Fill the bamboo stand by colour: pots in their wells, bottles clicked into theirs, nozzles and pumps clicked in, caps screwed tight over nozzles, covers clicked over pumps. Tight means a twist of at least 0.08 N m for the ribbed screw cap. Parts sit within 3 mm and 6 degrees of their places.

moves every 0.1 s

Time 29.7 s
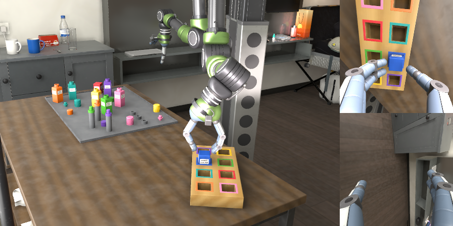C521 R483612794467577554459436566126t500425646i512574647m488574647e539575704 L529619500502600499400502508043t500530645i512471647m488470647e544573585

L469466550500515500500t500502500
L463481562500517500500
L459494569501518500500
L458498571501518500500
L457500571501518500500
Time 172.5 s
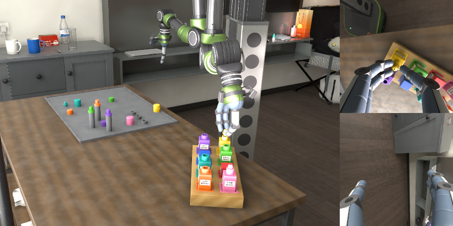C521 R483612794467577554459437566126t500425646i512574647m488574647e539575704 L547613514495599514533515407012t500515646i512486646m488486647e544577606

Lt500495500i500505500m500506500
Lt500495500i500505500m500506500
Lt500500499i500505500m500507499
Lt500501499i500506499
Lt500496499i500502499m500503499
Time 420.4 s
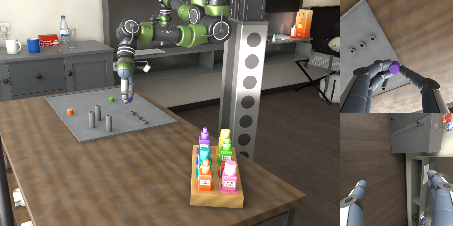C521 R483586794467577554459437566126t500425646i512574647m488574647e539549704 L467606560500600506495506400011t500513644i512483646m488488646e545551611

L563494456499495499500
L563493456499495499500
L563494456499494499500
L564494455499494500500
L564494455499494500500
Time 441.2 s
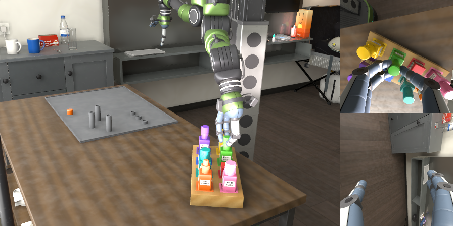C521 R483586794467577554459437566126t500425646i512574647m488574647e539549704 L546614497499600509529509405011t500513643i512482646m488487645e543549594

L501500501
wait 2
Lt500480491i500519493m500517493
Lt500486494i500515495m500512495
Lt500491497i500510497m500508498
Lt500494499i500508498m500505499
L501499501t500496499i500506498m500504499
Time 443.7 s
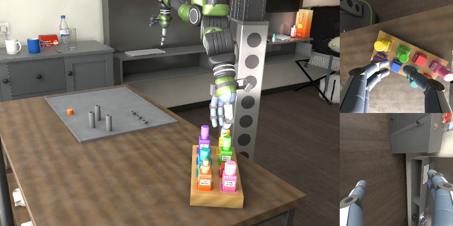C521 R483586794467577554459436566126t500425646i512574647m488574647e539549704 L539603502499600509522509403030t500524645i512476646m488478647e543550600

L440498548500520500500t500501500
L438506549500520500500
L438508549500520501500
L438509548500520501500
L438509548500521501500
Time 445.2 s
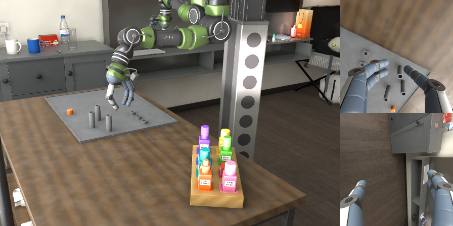C521 R483586794467577554459437566126t500425646i512574647m488574647e539549704 L457612565506600504435507424031t500524645i512476646m488476647e544551611

L437508549501520501500
L436508549501520501500
L436508548501520501500
L437508548501520501500
L438508548500520501500
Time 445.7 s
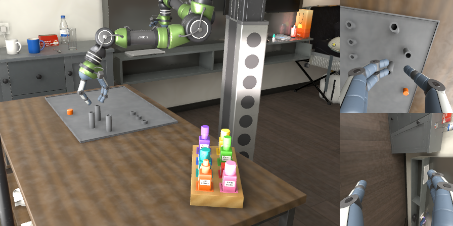C521 R483586794467577554459437566126t500425646i512574647m488574647e539549704 L429616586507600503416507447031t500524645i512476646m488476647e525548608

L438508549500521502500
L438511548501520502500
L442515545501520502500
L454522535501517501500
L468528524501513501500
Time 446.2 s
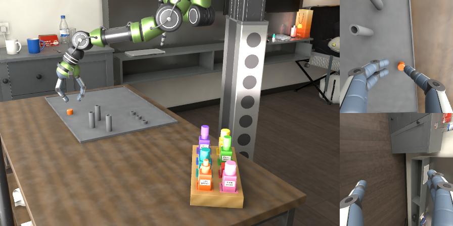C521 R483586794467577554459437566126t500425646i512574647m488574647e539549704 L403622606506600501403506475031t500524645i512476646m488476647e499539610

L484526513501507501500
L494518505
L500509501500501501500
hold
hold
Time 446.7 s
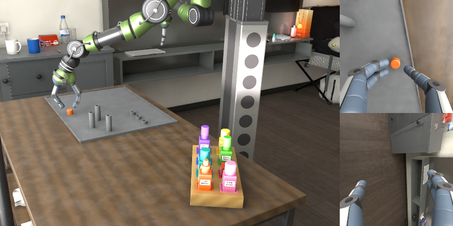C521 R483586794467577554459437566126t500425646i512574647m488574647e539549704 L398630610506600501402506481031t500524645i512476646m488476647e489533611

hold
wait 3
L501499499
L502499499
hold
hold
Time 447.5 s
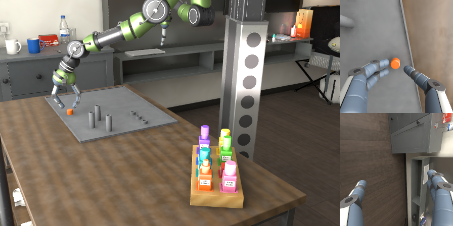C521 R483586794467577554459437566126t500425646i512574647m488574647e539549704 L398630609506600501402506481031t500524645i512476646m488476647e489533611

hold
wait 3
L502503501
L502507501
L502512501
L501513501
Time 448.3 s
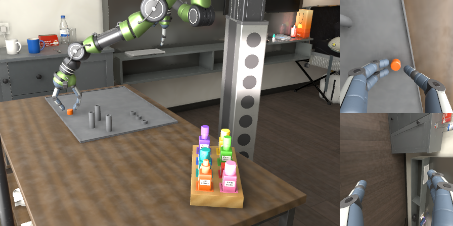C521 R483586794467577554459437566126t500425646i512574647m488574647e539549704 L399633610506600501402506481031t500524645i512476646m488476647e487532611

L501512500
L501508500
L501504500
hold
hold
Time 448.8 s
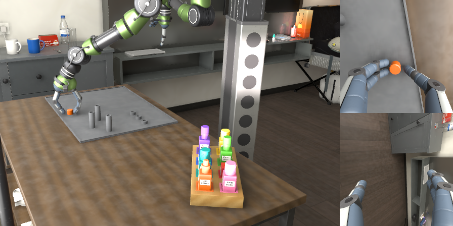C521 R483586794467577554459437566126t500425646i512574647m488574647e539549704 L399636610506600501402506481031t500524645i512476646m488476647e482527612

hold
Lt500496500i500504500m500504500
Lm500505500
Lt500496500i500504500m500505500
Lt500496500i500504500m500505500
Lt500496500i500504500m500505500
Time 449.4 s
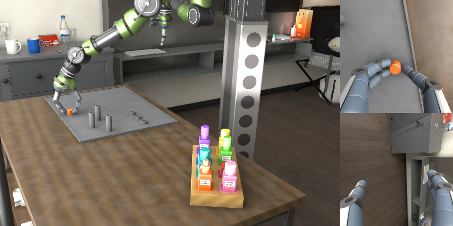C521 R483586794467577554459437566126t500425646i512574647m488574647e539549704 L398636610506600501402506481020t500519645i512481646m488482647e482527612

Lt500496500i500504500m500505500
Lt500496500i500504500m500505500
Lt500499500i500501500m500501500
Lt500490496i500507498m500508497
Lt500480490i500515494m500516493
L501498499t500474486i500520491m500521490
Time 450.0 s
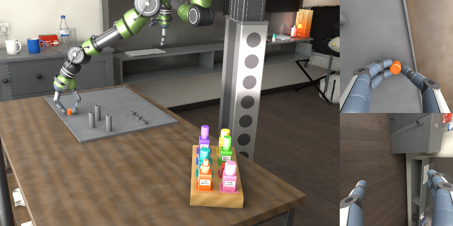C521 R483586794467577554459437566126t500425646i512574647m488574647e539549704 L399636610506600501402506481014t500515645i512484646m488485647e482527612

L501488499i500520491
L502476499t500477488i500521491m500522490
L509466492500497500500
L518459482500493500500
L528459470500489500500
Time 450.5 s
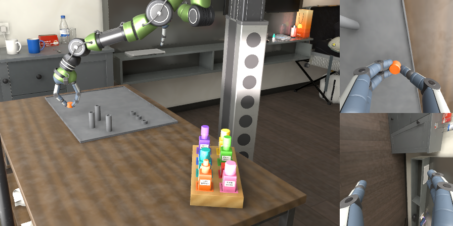C521 R483586794467577554459437566126t500425646i512574647m488574647e539549704 L400626608506600501403506478012t500514644i512484646m488486646e495537611

L539467457500485500500
L548478446500483500500
L555487438500481500500
L557490436500481500500
L557492436500480499500
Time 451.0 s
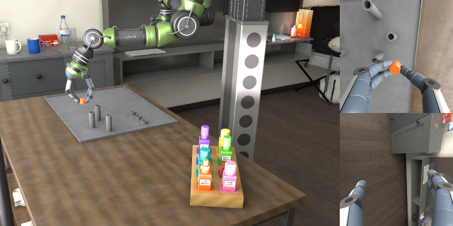C521 R483586794467577554459437566126t500425646i512574647m488574647e539549704 L420616585504600503411505455012t500514644i512484646m488486646e518547606

L556492436500481499500
L556492436499481499500
L556491437499481499500t500478489i500522490
L556491437499481500500
L556491437499481500500
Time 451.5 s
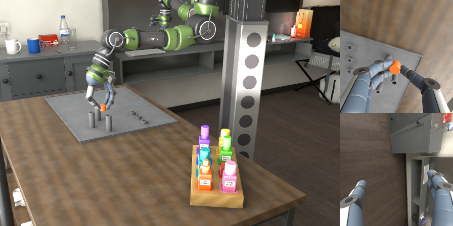C521 R483586794467577554459437566126t500425646i512574647m488574647e539549704 L445612557504600504428506431012t500514644i512484646m488486646e533550605

L557492436499481500500
L556491436499480499500
L557492436500480499500
L556491436500481499500
L556491436499481499500
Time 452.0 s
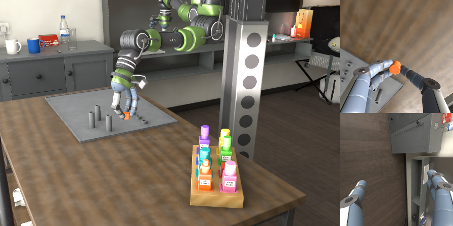C521 R483586794467577554459437566126t500425646i512574647m488574647e539549704 L469608530502600506451506413012t500514644i512484646m488486646e537550604

L556491436499481499500
L557492436499481499500
L557491436499481499500
L557491436499481499500
L556491436499481500500
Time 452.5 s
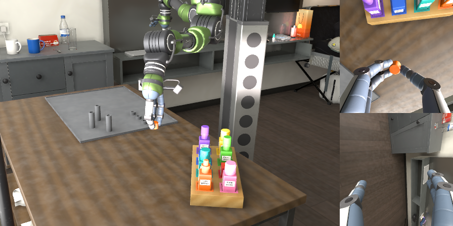C521 R483586794467577554459437566126t500425646i512574647m488574647e539549704 L494605502501600506478506403012t500514644i512484646m488486646e535549593

L556491436499481500500
L556491436499481500500
L556491437500481499500t500479490
L554493440500481499500
L547500449499484499500
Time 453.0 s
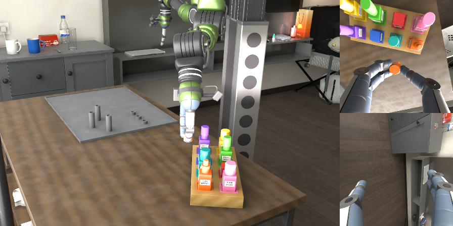C521 R483586794467577554459437566126t500425646i512574647m488574647e539549704 L518601474499600506507506400012t500514644i512484646m488486646e536542573

L536507461499488499500
L522511477499492499500
L511511489
hold
hold
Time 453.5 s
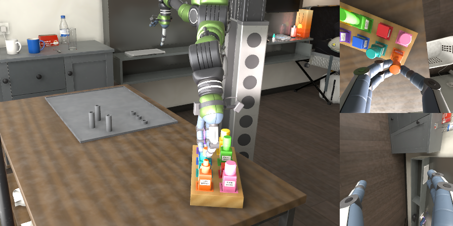C521 R483586794467577554459436566126t500425646i512574647m488574647e539549704 L528606463499600506519506402012t500514644i512484646m488486646e537537562

hold
L500500501
hold
hold
hold
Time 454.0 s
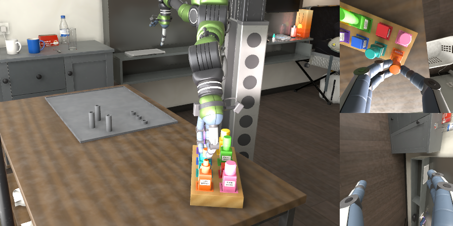C521 R483586794467577554459436566126t500425646i512574647m488574647e539549704 L528606463499600505519505402012t500514644i512484646m488486646e537537562

hold
L501498502
L500498503
hold
hold
L501499501
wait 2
Lt500479491i500522489m500522489
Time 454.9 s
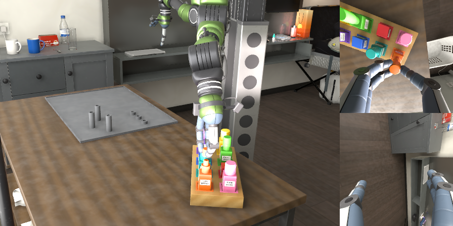C521 R483586794467577554459436566126t500425646i512574647m488574647e539549704 L528606463499600505519505402012t500514644i512484646m488486646e537537563

hold
hold
L499502500503500501500
L499505498505500502500
L499507498
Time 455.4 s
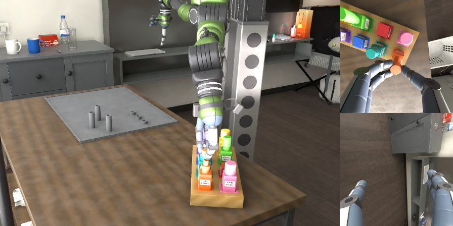C521 R483586794467577554459436566126t500425646i512574647m488574647e539549704 L527607463498600508519508402012t500516645i512485645m488487645e537536560

L500506499t500477489i500520491m500520491
L500507501
L501506501500500500500
L501508502
L501508501
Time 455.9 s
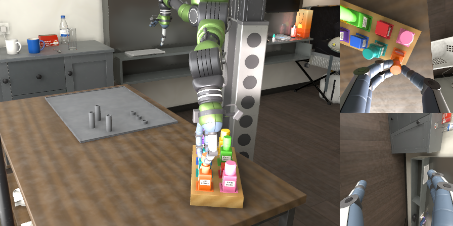C521 R483586794467577554459437566126t500425646i512574647m488574647e539549704 L527610463498599510519510402012t500516645i512485645m488487645e537534558

L501508502
hold
hold
hold
L501502501
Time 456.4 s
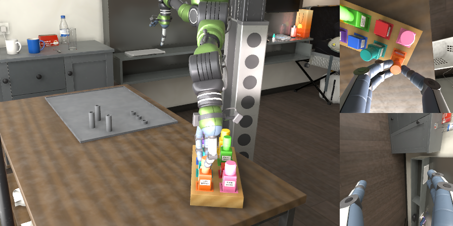C521 R483586794467577554459436566126t500425646i512574647m488574647e539549704 L527612463498599510519510402012t500516645i512485645m488487646e537534558

L501505501
L501509502
L501512503
L501515504
L501516504
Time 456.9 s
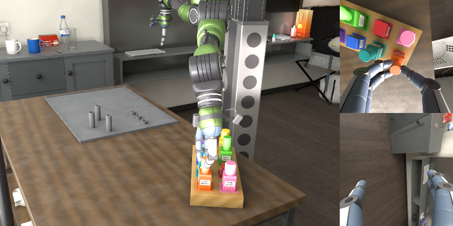C521 R483586795467577554459437566126t500425646i512574647m488574647e539549704 L527613463498600509519509402012t500515644i512485645m488487645e537533557

L501517505t500476488i500519493m500519492
hold
L501510504
L501506503
L501503502
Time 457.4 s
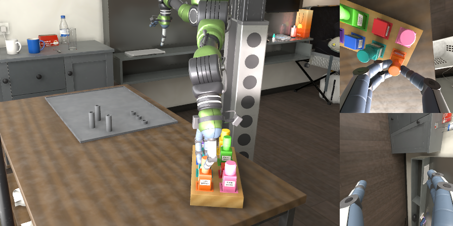C521 R483586795467577554459437566126t500425646i512574647m488574647e539549704 L527614463498600509518509402011t500514643i512483646m488488645e536533557

L501501501
L501500501
hold
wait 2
Lt500483492i500517493m500515494
L501500501t500488496i500512496m500510497
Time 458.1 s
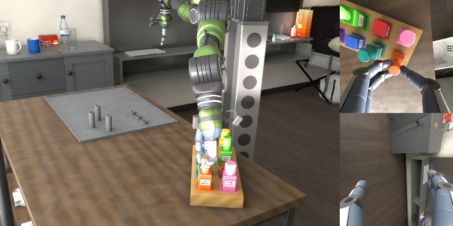C521 R483586794467577554459436566126t500425646i512574647m488574647e539549704 L527613463498599510519510402012t500514643i512483646m488487646e536533557

Lt500493498i500509497m500507498
Lt500495499i500507498m500505498
L501498501t500496500i500505499m500504499
L501496502t500497500i500504499m500502499
L501494502t500498499i500503499
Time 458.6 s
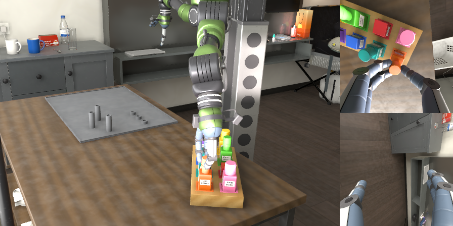C521 R483586794467577554459436566126t500425646i512574647m488574647e539549704 L527613463498599510519510402014t500516645i512482647m488486646e536534557

L501494501t500498499m500501499
Lt500499500i500502500m500501500
Lt500499500
hold
Li500502499m500501500
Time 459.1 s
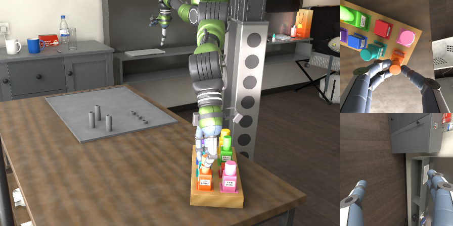C521 R483586794467577554459436566126t500425646i512574647m488574647e539549704 L527612463498599510519510402016t500517645i512482647m488486646e537534558

hold
Lt500497499i500503499
L501498501t500489495i500509497m500508497
Lt500481491i500516494m500515494
Lt500477487i500521491m500519491
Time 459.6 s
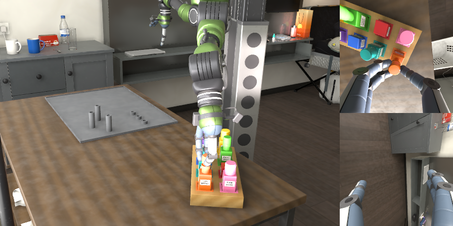C521 R483586794467577554459436566126t500425646i512574647m488574647e539549704 L527611463498599510519510402012t500514644i512482647m488488646e537534558

Lt500478489i500522491
L501500502m500517492
Lt500480490
hold
hold
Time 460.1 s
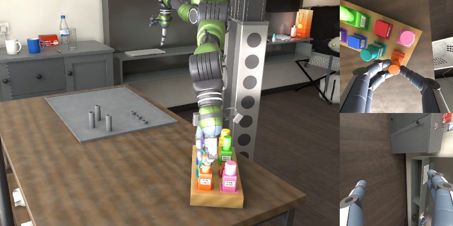C521 R483586794467577554459436566126t500425646i512574647m488574647e539549704 L527612463498599510519510402011t500513643i512481647m488489645e537534558

hold
Li500524490m500514494
Lt500483492i500530486m500498502
Lt500485493i500530486m500502499
Lt500484493i500532486m500505498
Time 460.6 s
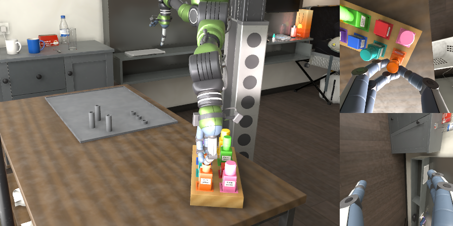C521 R483586794467577554459436566126t500425646i512574647m488574647e539549704 L527612463498599510519510402002t500509642i512478648m488502640e537534558

Lt500483492i500532485m500506497
Lt500482491m500504498
Lt500481490i500533484m500504498
L500499500501500499500i500534484
L498501498505500492500t500480490m500505498
L495503496508500486500t500479489i500535483m500505497
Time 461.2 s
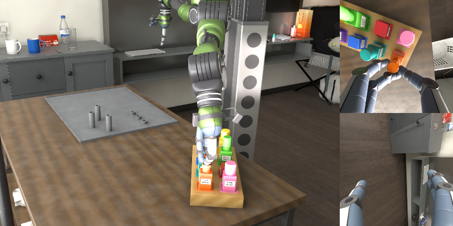C521 R483586794467577554459436566126t500425646i512574647m488574647e539549704 L527612463500599512519512403001t500509642i512478648m488504639e536532556

L495503496508500487500m500506497
L497502499t500477488i500537481m500507496
L500501501i500538481
L501501502t500477487i500539480m500507496
L502503502m500508495
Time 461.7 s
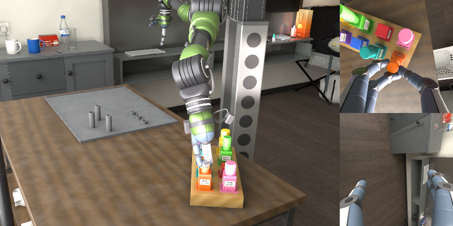C521 R483586794467577554459436566126t500425646i512574647m488574647e539549704 L526613462512597519520516404001t500509642i512478648m488505639e531525547

L501505502
L501509503
L501513505500500500500
L502516506
L503518507t500474484i500535484
